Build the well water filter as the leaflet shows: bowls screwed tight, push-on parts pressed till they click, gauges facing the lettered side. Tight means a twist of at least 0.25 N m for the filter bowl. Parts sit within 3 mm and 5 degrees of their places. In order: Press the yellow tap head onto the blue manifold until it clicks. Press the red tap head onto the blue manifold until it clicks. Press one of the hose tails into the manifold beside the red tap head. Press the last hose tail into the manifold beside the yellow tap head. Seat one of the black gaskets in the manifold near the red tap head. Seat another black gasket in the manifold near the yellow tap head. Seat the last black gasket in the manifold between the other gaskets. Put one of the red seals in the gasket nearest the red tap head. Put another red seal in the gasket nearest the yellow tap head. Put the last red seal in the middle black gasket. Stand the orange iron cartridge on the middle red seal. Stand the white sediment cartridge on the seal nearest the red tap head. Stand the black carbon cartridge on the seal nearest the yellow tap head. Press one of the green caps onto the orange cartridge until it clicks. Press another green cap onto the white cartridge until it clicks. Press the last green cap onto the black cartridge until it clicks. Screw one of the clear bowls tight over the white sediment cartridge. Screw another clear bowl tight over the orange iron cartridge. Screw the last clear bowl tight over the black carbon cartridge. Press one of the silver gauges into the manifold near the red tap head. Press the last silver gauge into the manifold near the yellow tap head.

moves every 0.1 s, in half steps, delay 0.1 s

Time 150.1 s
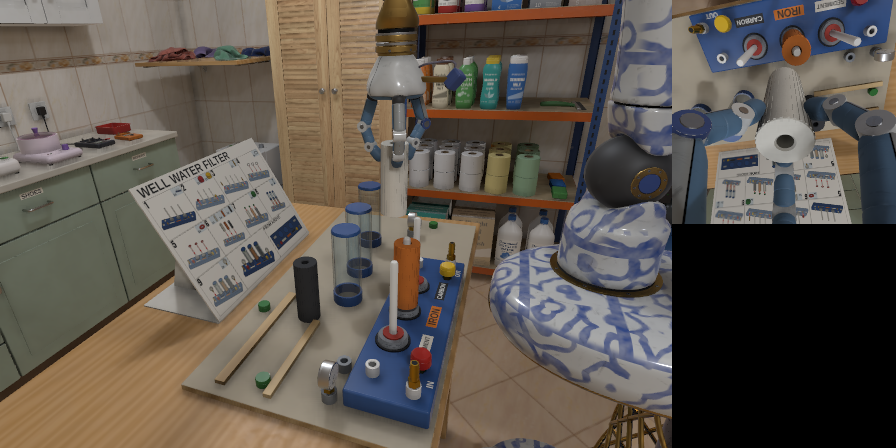C524 R522543410500600500412500452036t500475646i523513646m477514646e600467399

Ri479489490m519487490 B490540501
B491537500
B492532500
B493526500
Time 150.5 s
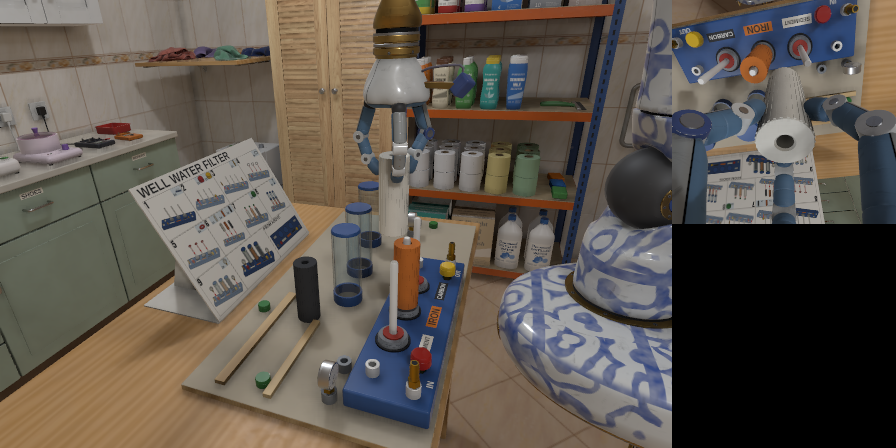C524 R519544392500600500413500451036t500475646i523513646m477513646e598467382

B495519500
B498511500
hold
hold
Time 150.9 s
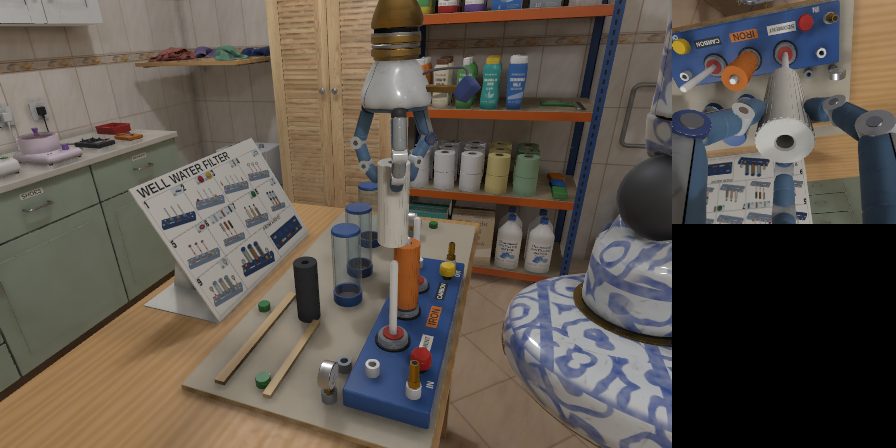C524 R518544388500600500413500451036t500475646i523513646m477513646e597467377

hold
hold
hold
hold
hold
